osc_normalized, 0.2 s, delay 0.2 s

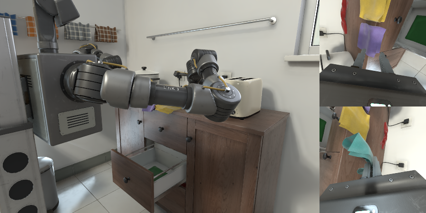R 660 -223 939, 70 48 -53, 43 30 85, 3. L 588 125 868, 76 -7 -65, -64 6 -76, 40. Base. Camera -224 -755 1080, 74 64 -23, 65 -76 -1

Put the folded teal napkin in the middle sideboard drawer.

[-0.130, 0.056, -0.001, -0.066, 0.047, 0.163, 1.00, 0.000, 0.000, 0.000, 0.000, 0.000, 0.000, 0.28, 0.000, 0.000, 0.000]
